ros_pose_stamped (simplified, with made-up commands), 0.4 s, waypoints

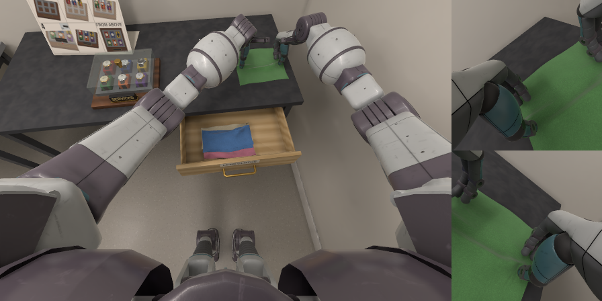R 895 -270 870, 0 0 -100, 97 23 0, 21, tips 21 37 153, 30 79 154, 6 79 155. L 877 -77 873, 2 -1 -100, -100 -5 -2, 42, tips 21 -27 153, 30 -89 154, 6 -90 154. Base. Head 0 66. Camera 91 0 1522, 41 0 -91, 0 -100 0
right_pose: {position: {x: 0.8948, y: -0.2699, z: 0.8697}, orientation: {x: 0.622, y: 0.783, z: -0.001, w: 0.000}}
right_gripper: {position: 0.0209}
right_thumb: {thumb_x: 0.0212, thumb_y: 0.0375, thumb_z: 0.1534}
right_index: {index_x: 0.0296, index_y: 0.0785, index_z: 0.1544}
right_middle: {middle_x: 0.0058, middle_y: 0.0789, middle_z: 0.1546}
left_pose: {position: {x: 0.8769, y: -0.0770, z: 0.8734}, orientation: {x: -0.723, y: 0.691, z: -0.008, w: 0.003}}
left_gripper: {position: 0.0421}
left_thumb: {thumb_x: 0.0213, thumb_y: -0.0270, thumb_z: 0.1530}
left_index: {index_x: 0.0301, index_y: -0.0893, index_z: 0.1544}
left_middle: {middle_x: 0.0059, middle_y: -0.0896, middle_z: 0.1543}
base: {forward: 0.0000, left: 0.0000, turn_left: 0.000}
head: {pan: 0.000, tilt: 1.150}

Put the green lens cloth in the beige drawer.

right_pose: {position: {x: 0.8964, y: -0.2699, z: 0.8668}, orientation: {x: 0.618, y: 0.786, z: -0.001, w: 0.000}}
right_gripper: {position: 0.0338}
right_thumb: {thumb_x: 0.0212, thumb_y: 0.0297, thumb_z: 0.1533}
right_index: {index_x: 0.0296, index_y: 0.0864, index_z: 0.1544}
right_middle: {middle_x: 0.0058, middle_y: 0.0867, middle_z: 0.1546}
left_pose: {position: {x: 0.8697, y: -0.0769, z: 0.8662}, orientation: {x: -0.723, y: 0.691, z: -0.002, w: -0.003}}
left_gripper: {position: 0.0458}
left_thumb: {thumb_x: 0.0214, thumb_y: -0.0247, thumb_z: 0.1531}
left_index: {index_x: 0.0301, index_y: -0.0912, index_z: 0.1544}
left_middle: {middle_x: 0.0059, middle_y: -0.0901, middle_z: 0.1543}
base: {forward: -0.0001, left: 0.0000, turn_left: 0.000}
head: {pan: -0.003, tilt: 1.151}
